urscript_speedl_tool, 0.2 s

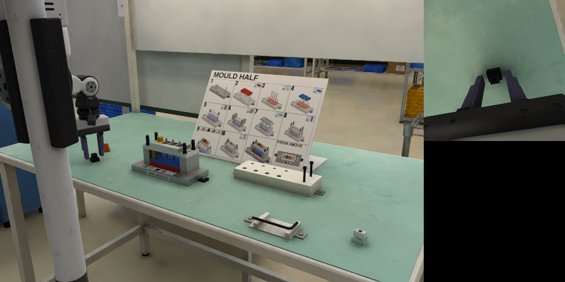R -394 426 1236, 1 100 0, -82 1 -58, 38. Base. Camera 452, -1 30 95, 100 2 0

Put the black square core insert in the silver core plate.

speedl(in_tool([0.000, 0.000, 0.000, 0.00, 0.00, 0.00]), a=5)
rq_move(238)
set_base([0.000, 0.000, 0.00])
